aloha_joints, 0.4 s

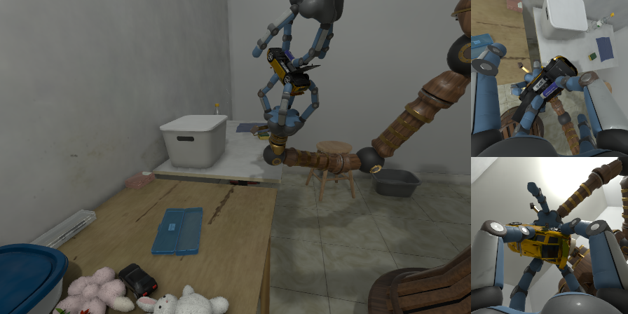R joints 39 28 -63 93 2 79 -27, 591 -89 393, -22 33 92, -97 3 -24, 76, tips 0 -52 175, 51 -9 177, -10 43 174, -44 6 176. L joints 28 98 -61 119 84 -86 -135, 599 -92 472, 43 -44 -79, 51 -60 61, 44, tips 0 31 178, 115 0 177, 0 -33 178, -116 0 177. Torso joints 137. Camera 579 644 433, 24 -91 -35, -97 -24 -4
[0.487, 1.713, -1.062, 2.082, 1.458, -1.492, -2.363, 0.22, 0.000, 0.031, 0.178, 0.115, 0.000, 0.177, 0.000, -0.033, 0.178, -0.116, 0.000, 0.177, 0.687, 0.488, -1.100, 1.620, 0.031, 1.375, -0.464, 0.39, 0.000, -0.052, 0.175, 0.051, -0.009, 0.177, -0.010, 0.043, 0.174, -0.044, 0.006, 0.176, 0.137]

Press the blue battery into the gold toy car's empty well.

[0.483, 1.705, -1.078, 2.081, 1.444, -1.484, -2.364, 0.15, 0.000, 0.020, 0.173, 0.115, 0.000, 0.177, 0.000, -0.017, 0.171, -0.116, 0.000, 0.177, 0.687, 0.488, -1.100, 1.620, 0.031, 1.375, -0.464, 0.31, -0.002, -0.027, 0.166, 0.002, 0.021, 0.148, 0.022, 0.003, 0.150, -0.001, -0.021, 0.149, 0.138]
